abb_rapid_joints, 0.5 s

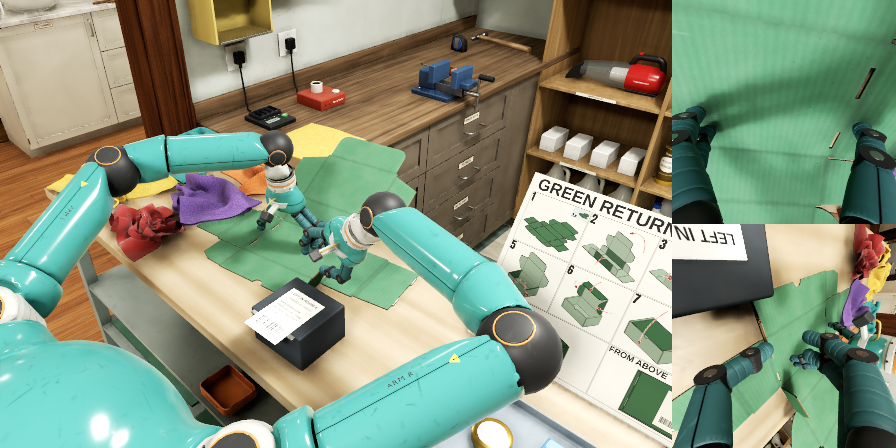R joints 135 75 -86 108 120 -48 -17, 542 -39 943, 19 65 -74, 20 71 68, 31, tips 0 -20 143, 12 28 147, -12 28 147. L joints 138 48 -97 68 106 -81 -43, 664 114 871, 16 1 -99, -2 100 1, 126, tips 0 85 140, 12 -88 139, -12 -83 141. Torso joints 300. Base. Camera -128 -489 1555, 71 44 -55, 51 -86 -2
T_ROB_R: MoveAbsJ [134.8,75.4,-85.8,108.0,119.9,-48.2,-17.0], vmax, fine, tool0;
T_ROB_R: g_MoveTo 31.3;
T_ROB_R: Set_thumb [0.0,-20.2,143.3];
T_ROB_R: Set_index [11.5,28.0,146.9];
T_ROB_R: Set_middle [-11.5,28.4,146.6];
T_ROB_L: MoveAbsJ [138.2,48.5,-97.0,67.6,105.8,-80.8,-42.6], vmax, fine, tool0;
T_ROB_L: g_MoveTo 126.1;
T_ROB_L: Set_thumb [0.0,84.5,140.2];
T_ROB_L: Set_index [11.5,-88.2,138.6];
T_ROB_L: Set_middle [-11.5,-83.3,141.2];
Set_torso [299.5];
Set_base [0.0,0.0,0.0];

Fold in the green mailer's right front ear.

T_ROB_R: MoveAbsJ [135.7,66.0,-89.9,106.6,113.6,-41.2,-9.4], vmax, fine, tool0;
T_ROB_R: g_MoveTo 37.8;
T_ROB_R: Set_thumb [0.0,-27.3,145.1];
T_ROB_R: Set_index [11.5,28.8,146.9];
T_ROB_R: Set_middle [-11.5,28.9,147.1];
T_ROB_L: MoveAbsJ [138.1,47.1,-98.0,67.1,105.0,-81.5,-42.5], vmax, fine, tool0;
T_ROB_L: Set_thumb [0.0,82.8,141.2];
T_ROB_L: Set_index [11.5,-82.0,142.1];
T_ROB_L: Set_middle [-11.5,-81.9,142.0];
Set_torso [297.8];
Set_base [0.0,-0.1,0.0];
